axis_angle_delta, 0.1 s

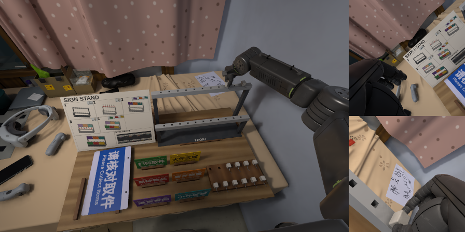R 691 -346 343, 0 -11 -99, 100 -1 0, 8, tips 13 25 104, 13 54 105, 6 38 53, -8 36 47, -18 35 43. L 266 385 582, 0 0 -100, -100 0 0, 81, tips 13 10 103, 18 -89 104, 3 -90 105, -11 -90 102, -24 -88 86. Base. Head -8 50. Camera 129 -11 821, 63 -9 -77, -14 -99 0

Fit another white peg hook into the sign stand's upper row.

right position: -0.1 -0.1 -0.1; rotation: -0.42 -0.80 -0.44 0.1; gripper: 0.9; thumb: 0.0 -0.1 0.0; index: 0.0 0.1 0.0; middle: 0.0 0.0 0.0; ring: 0.0 -0.1 0.0; little: 0.0 0.0 0.0
left position: 0.0 0.0 0.0; rotation: -1.00 0.09 -0.03 0.1
